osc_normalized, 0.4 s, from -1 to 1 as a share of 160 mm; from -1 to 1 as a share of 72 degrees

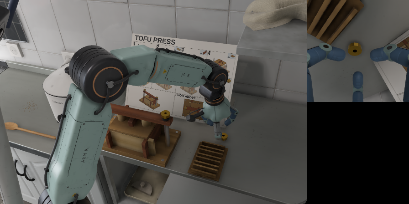R 495 -135 55, 21 -5 -98, 85 49 16, 42, tips 0 -29 133, 25 15 132, -25 15 133. Base. Camera -167 -479 774, 56 54 -63, 64 -76 -9

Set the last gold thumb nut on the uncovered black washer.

[0.048, -0.044, -0.100, -0.006, 0.095, 0.197, 0.40, 0.000, 0.000, 0.000, 0.000, 0.000, 0.000, 0.000, 0.000, 0.000, 0.000, 0.000, 0.000]
